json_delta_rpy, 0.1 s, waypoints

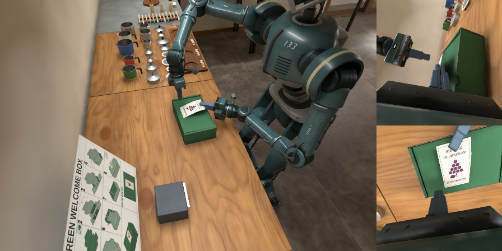R 470 -188 917, -4 2 -100, 3 100 2, 0. L 374 -128 881, 74 -67 -7, -9 0 -100, 0. Base. Camera 692 709 1685, -19 -66 -73, -95 30 -2

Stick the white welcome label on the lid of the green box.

{"right": {"position": {"x": 4.1, "y": 45.9, "z": -30.0}, "rotation": {"roll": 1.0, "pitch": -0.3, "yaw": 0.0}, "grip": 0.01}, "left": {"position": {"x": 1.9, "y": -0.6, "z": -8.0}, "rotation": {"roll": 0.0, "pitch": 2.1, "yaw": 0.0}}}
